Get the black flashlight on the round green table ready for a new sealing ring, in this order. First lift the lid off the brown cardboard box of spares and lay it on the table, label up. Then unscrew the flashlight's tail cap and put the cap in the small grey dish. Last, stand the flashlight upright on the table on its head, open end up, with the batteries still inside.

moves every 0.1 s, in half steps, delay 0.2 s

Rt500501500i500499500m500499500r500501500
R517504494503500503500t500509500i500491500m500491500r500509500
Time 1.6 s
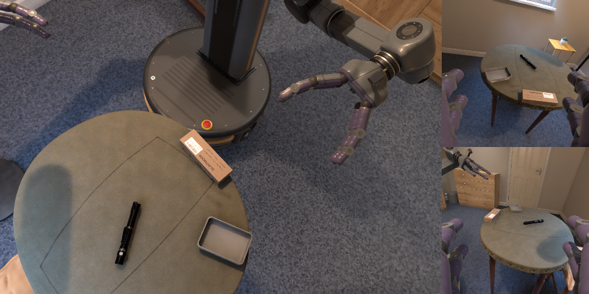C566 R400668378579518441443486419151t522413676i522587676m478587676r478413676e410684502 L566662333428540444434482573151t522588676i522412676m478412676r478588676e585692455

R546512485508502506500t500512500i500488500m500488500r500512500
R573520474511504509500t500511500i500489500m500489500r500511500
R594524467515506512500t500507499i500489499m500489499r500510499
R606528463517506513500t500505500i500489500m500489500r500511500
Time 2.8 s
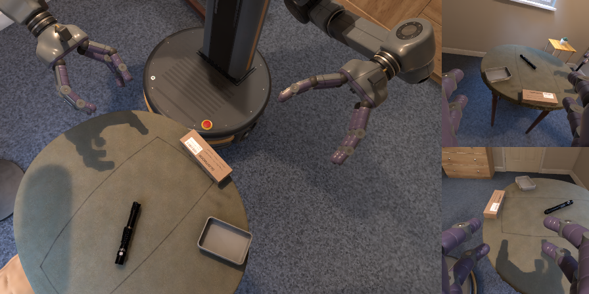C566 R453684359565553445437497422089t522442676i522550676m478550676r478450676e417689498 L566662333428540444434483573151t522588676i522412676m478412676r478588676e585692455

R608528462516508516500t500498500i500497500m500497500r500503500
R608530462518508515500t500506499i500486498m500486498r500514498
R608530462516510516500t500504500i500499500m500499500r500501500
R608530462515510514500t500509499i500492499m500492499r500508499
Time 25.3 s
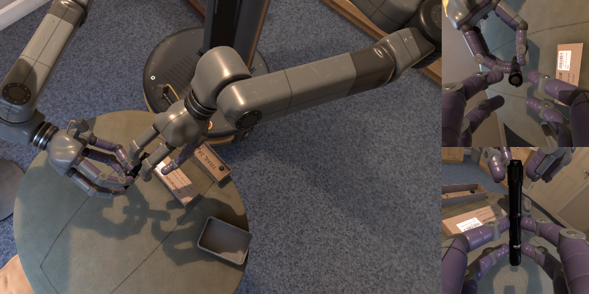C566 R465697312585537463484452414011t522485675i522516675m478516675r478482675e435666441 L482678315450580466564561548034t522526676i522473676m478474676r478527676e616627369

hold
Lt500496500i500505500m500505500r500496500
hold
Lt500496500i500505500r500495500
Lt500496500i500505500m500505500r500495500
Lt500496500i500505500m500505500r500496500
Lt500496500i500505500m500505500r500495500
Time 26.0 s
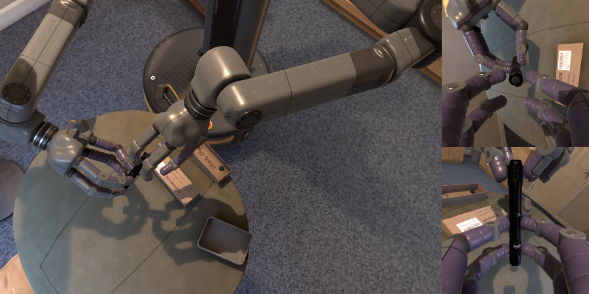C566 R465697312585537463484452414011t522485675i522516675m478516675r478482675e435666441 L482678315450580466564561548026t522522676i522477676m478478676r478523676e616627369

Lt500496500i500505500m500505500r500495500
Lt500501500i500501500m500505500
Li500500499m500505500r500495500
Lm500505500r500495500
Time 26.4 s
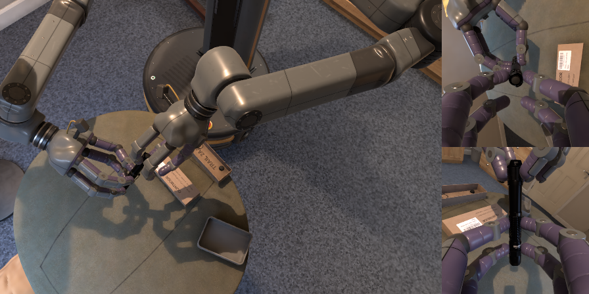C566 R465697312585537463484452414011t522485675i522516675m478516675r478482675e435666441 L482678315450580466564561548018t522519676i522481677m478483676r478517676e616627369

Lm500505500r500495500
Lm500505500r500495500
Lm500505500r500495500
Lr500495500
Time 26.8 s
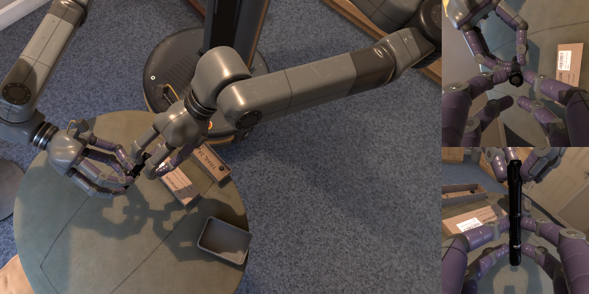C566 R465697312585537463484452414011t522485675i522516675m478516675r478482675e435666441 L482678315450580466564561548020t522520676i522481676m478489676r478512676e616627369

Lt500490497i500514495m500513494r500487494
Lt500480492i500527488m500526485r500474485
Lt500474487i500537480m500536476r500465476
Lr500466478
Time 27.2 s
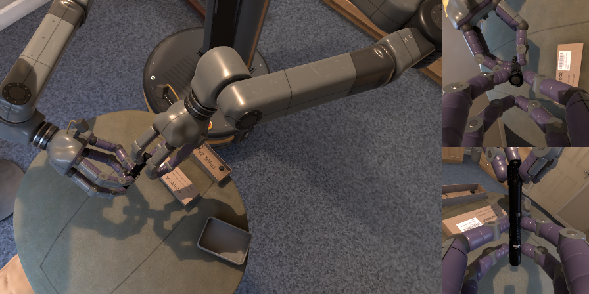C566 R465697312585537463484452414011t522485675i522516675m478516675r478482675e435666441 L482678315450580466564561548016t522518675i522483675m478493676r478507676e616627369

L501500502501498502500t500475487i500537480m500536477r500466478
L501500502503494503500t500475488
L503500501508490504500
L503500501508488506500
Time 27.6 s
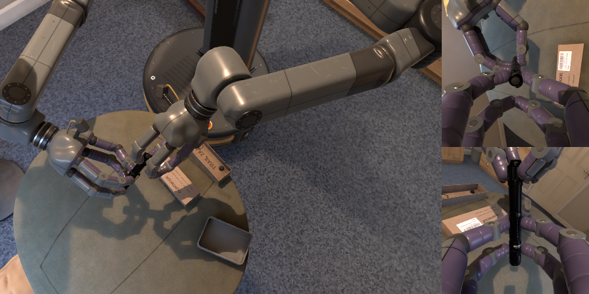C566 R465697312585537463484452414011t522485675i522516675m478516675r478482675e435666441 L481679315450579466563561549014t522517675i522483675m478494675r478506675e616627369

L503500503511484507500
L503500503513482506500
L501502504513478508500e503498501
L502502506516474511500
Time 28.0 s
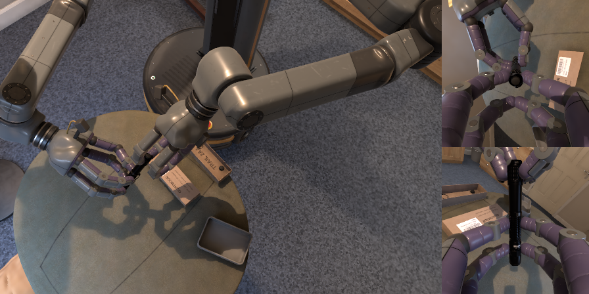C566 R465697312585537463484452414011t522485675i522516675m478516675r478482675e435666441 L482679316450579466554560559014t522517675i522483675m478494675r478506675e616628370

L504502507520470515500
L504504507524464515500
L502502506519470513500
L501500504509486508500
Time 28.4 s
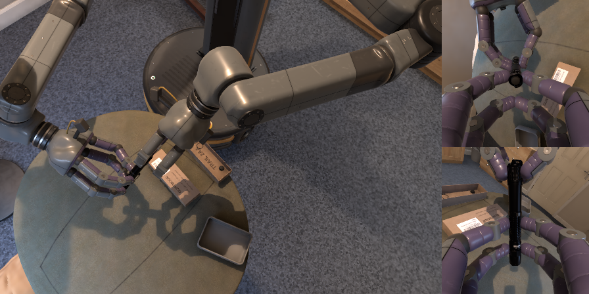C566 R465697312585537464484452414011t522485675i522516675m478516675r478482675e435665441 L483680317450579466534555577014t522516675i522483675m478494675r478506675e617629371

L501500504503496501500
hold
Lt500478490i500534483m500533480r500469481
Lt500477489i500535482m500534479r500467480
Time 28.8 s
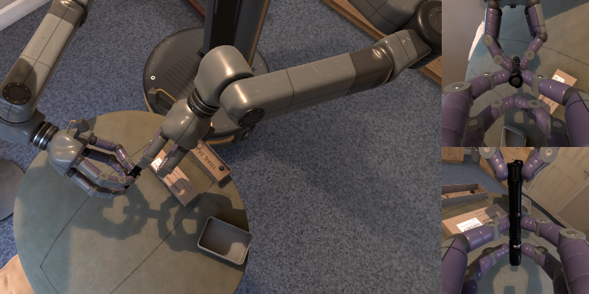C566 R465697312585537463484452414011t522485675i522516675m478516675r478482675e435666441 L483680317450579465523551583014t522516675i522484675m478494675r478506675e617630371

Lt500475488i500536480m500535477r500466478
hold
L501500502503500501500
L501500504508488506500
L502502506516474511500
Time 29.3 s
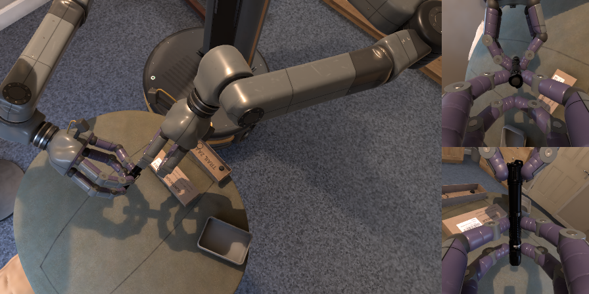C566 R465697312585537463484451414011t522485675i522516675m478516675r478482675e435666441 L483680317450579465523551583013t523516675i522484675m478494675r478506675e617630371

L501504510525460517500e504504505
L501504515533448523500
L499504517540438527500
L497502518545430529500
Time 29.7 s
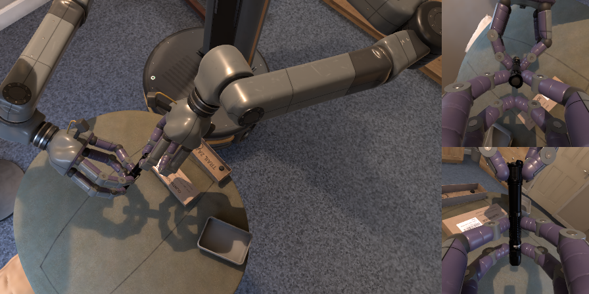C566 R465697312585537463484451414011t522485675i522515675m478516675r478482675e435666441 L483681318450579465503541591013t523516675i522484675m478494675r478506675e617631372

L495500516546428531500
Ri500465479m500462478r500534482 L491500518547428533500e497502499
L489498516547428533500e494496494
L488496515546428531500e493500492
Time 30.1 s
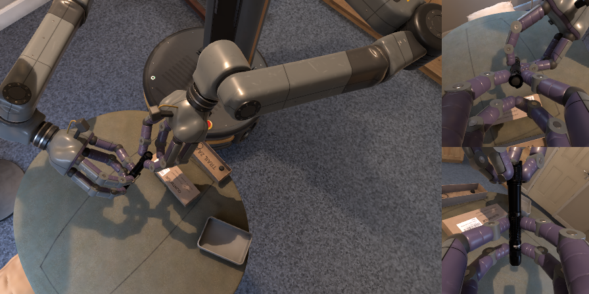C566 R465697312585537463485451414011t522485675i522515675m478516675r478482675e435666441 L482682321450579466450506586013t523516675i522484675m478494675r478506675e617633372

L485492513546428531500
L484490509547426533500
L485490507547426533500
L485490505546428531500
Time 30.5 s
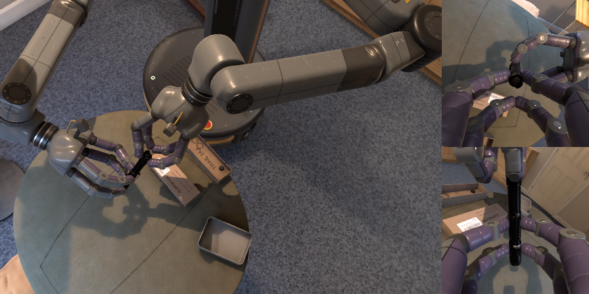C566 R465697312585537463485451414011t522484675i522515675m478516675r478482675e435666441 L479681324450579466416465541013t523516675i522484675m478494675r478506675e616632370

L485488501546428531500
L487486498547428533500e491468486
L488486496547428533500e491462486
L489486493546428531500e487466485
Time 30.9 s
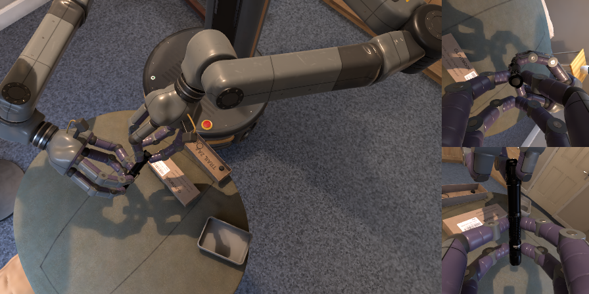C566 R465697312585537463485451414011t522484675i522515674m478516675r478482675e435666441 L476679324450580465423441476013t523516675i522484675m478494675r478506675e613628367

L491486491546426531500e492468488
L494486487547426533500e492466490
L495490485549424532500e494468496
Re494500502 L499490484549422534500e497484497
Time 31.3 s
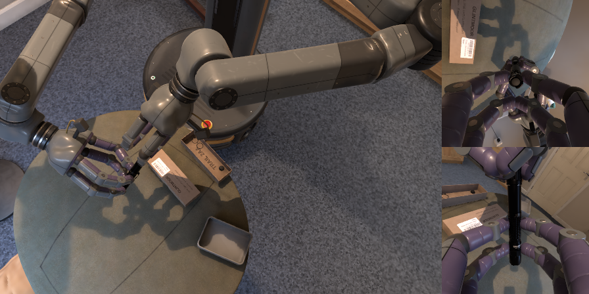C566 R465697312586537463484451414011t522485675i522515674m478516675r478482675e435666441 L474677323450580466467446423013t523516675i522484675m478494675r478506675e611620364

L503490482549420534500e501502504
Re498496501 L507492483552416535500e503518503
L509496482554414537500e509540508
L511498484557410540500e504558511
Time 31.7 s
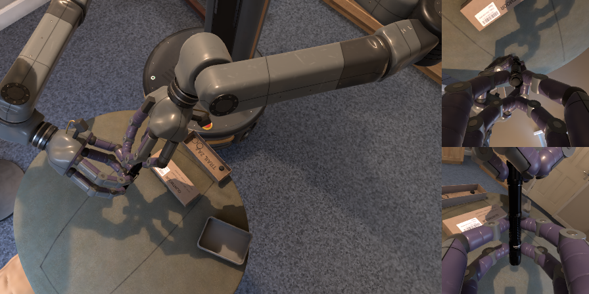C566 R465697312586537463484452414011t522485675i522515675m478516675r478482675e434665441 L474675319450579466531480407013t523516675i522484675m478494675r478506675e611616363

Rt500523489i500464480r500535482 L516504486556412536500
L518504490556412536500
L517506494554412537500
L516506499549422532500
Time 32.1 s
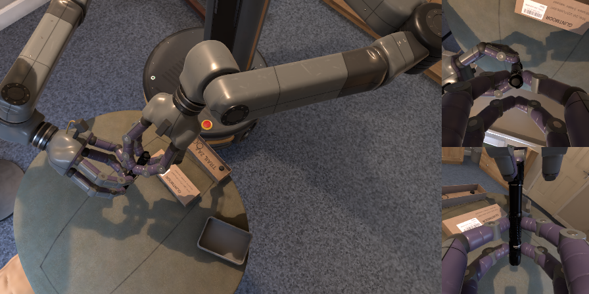C566 R465697312585537463484452414011t522485675i522516675m478516675r478482675e434665441 L477675315450579466580529448013t523516675i522484675m478494675r478506675e612628365

L511504501529454518500
hold
L500498500500498500500
L500498500500500500500
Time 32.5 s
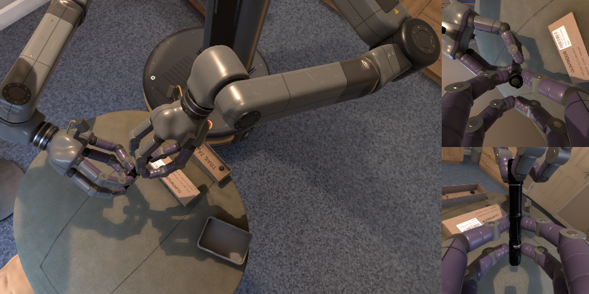C566 R465697312585537463484452414011t522485675i522516675m478516675r478482675e434665441 L480677315450579466582556509013t523516675i522484675m478494675r478506675e612641370

hold
Lt499482492i500526488m500526486r500475486
Lt500495498i500508497m500508497r500492497
L501498502497502499500t500501500i500499500m500499500r500501500e504490499
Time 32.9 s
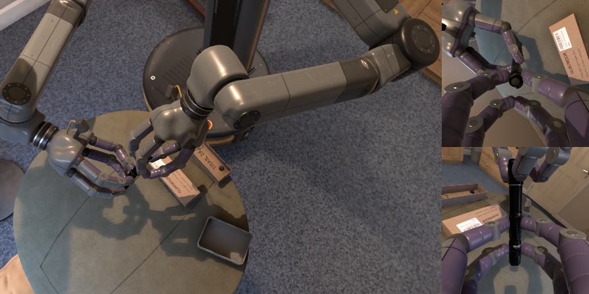C566 R465697312585537463484452414011t522485675i522516675m478516675r478482675e434665441 L480677315450579466582556510013t523516675i522484675m478494675r478506675e612641370

L498498501494508496500t500502500i500498500m500498500r500502500e505488496
L496496501487522492500t500503500i500497500m500497500r500503500
L490492501470550480500t500504500i500497500m500496500r500504500
L484492503453574467500t500509500i500492500m500485500r500514500e501432477
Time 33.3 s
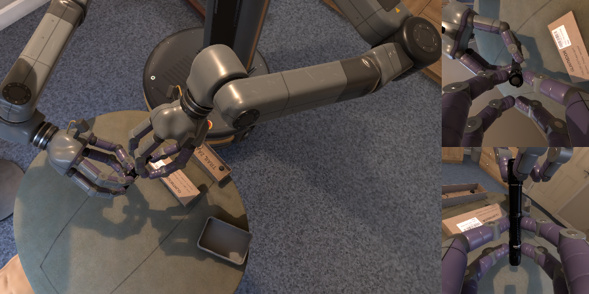C566 R465697312585537463484452414011t522485675i522516675m478516675r478482675e434665441 L479677315450579466584554504019t523519676i522481675m478491676r478509675e613640369

L484492508446584463500t500506500i500494500m500485500r500514500e499424477
L483492512446586463500t500502500i500497500
L486496515446586463500t499498500
L489498516446586465500
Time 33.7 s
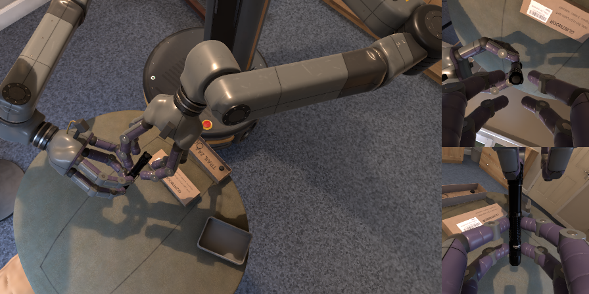C566 R465697312585537463484452414011t522485675i522515675m478516675r478482675e434665441 L476675316450580466578524442033t523527676i522475675m478478676r478521675e612628365

L492502520448584465500
L494504519448582465500
L496506518449580466500r500501500
L499506517449578468500
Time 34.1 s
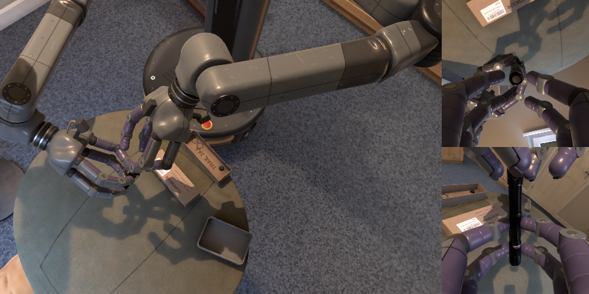C566 R465697312585537463484452414011t522485675i522515675m478516675r478482675e434666441 L474675319450580466525475406031t522525676i522475675m478475676r478524675e611617363

L505508515451578468500
L507508515453576467500
L509510514453574467500e508526510
L510510511452572470500e507530515
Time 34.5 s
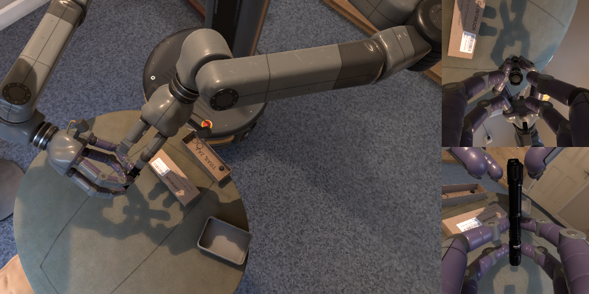C566 R465697312585537463484452414011t522485675i522515675m478516675r478482675e434666441 L474677323450579466461444427031t522525676i522475675m478475676r478525676e612622364

L513510506455572471500
L514510504455572471500
L513510502454570469500
L515508499454570469500
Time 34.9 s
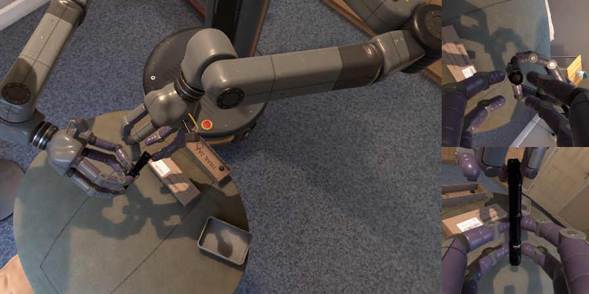C566 R465697312585537463484452414011t522485675i522515675m478516675r478482675e434665441 L477679325449579466420442483031t522525676i522475675m478475676r478525676e614629367

L514506497454572469500
L515506493454572469500
L513504489454570469500
L511502488454570469500
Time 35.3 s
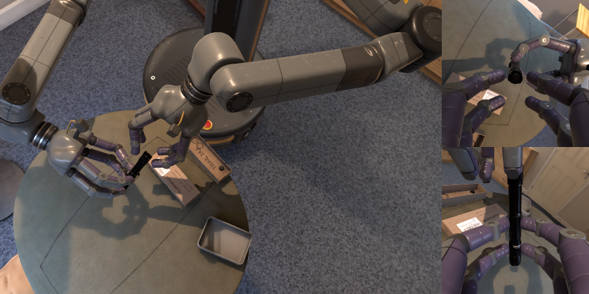C566 R465697312585537463484452414011t522485675i522515675m478516675r478482675e434665441 L480681324449579466418468547031t522525676i522475675m478475676r478525676e616634371

L511500488456572468500
L508498487456572468500
L508498485455572471500e503488501
L505496484454574469500
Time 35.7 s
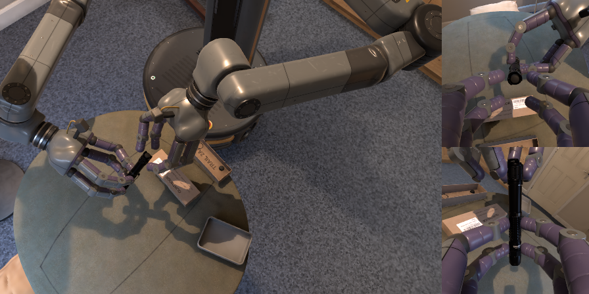C566 R465697312585537463484452414011t522485675i522515675m478516675r478482675e434665441 L482681322450580466453508588031t522525676i522475675m478475676r478525676e617634373

L501492485451574468500
L497490484452574470500
L495490485454574469500
L494490487451576468500
